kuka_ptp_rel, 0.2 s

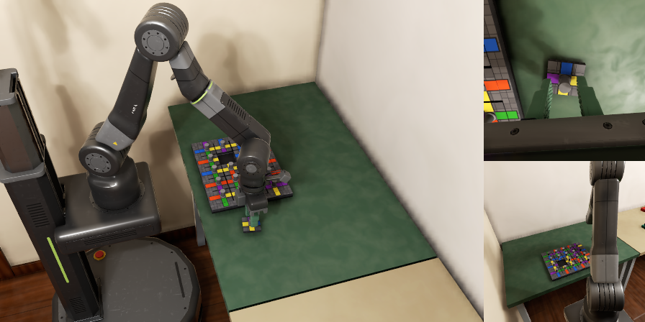R joints 26 35 100 0 45 -28, 414 -247 36, 0 0 -100, 3 -100 0, 31. Torso joints 389. Base. Camera 143 -1078 1079, 20 70 -69, 96 -28 0

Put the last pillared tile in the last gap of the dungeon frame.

PTP_REL {A1 0.06, A2 0.86, A3 0.16, A4 0.02, A5 -0.94, A6 -0.07}
GRIP(28.2)
